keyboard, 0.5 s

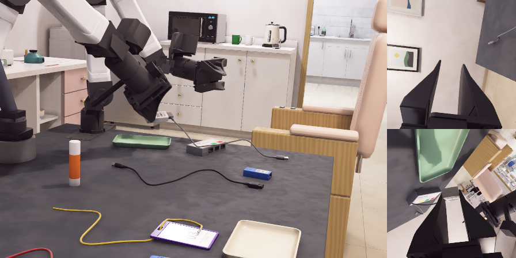R -95 234 1183, 51 60 61, -43 -44 79, 24. L 78 152 1255, 76 8 -65, -3 100 8, 34. Camera 1116, 1 22 98, 100 -6 0

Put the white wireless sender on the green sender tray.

R> a44 f28 w9 k23 q4 l10 x10
